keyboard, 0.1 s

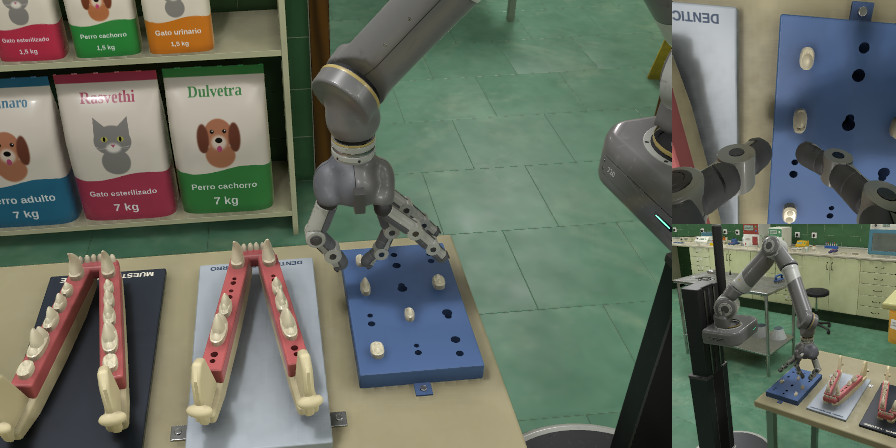R 14 708 894, 0 100 -1, 99 0 12, 19, tips 0 -22 176, 30 125 157, 0 20 178, -30 124 157. Base. Camera 1754, -1 59 81, 100 2 0

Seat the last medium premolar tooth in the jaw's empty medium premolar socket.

> d6 f11 w4
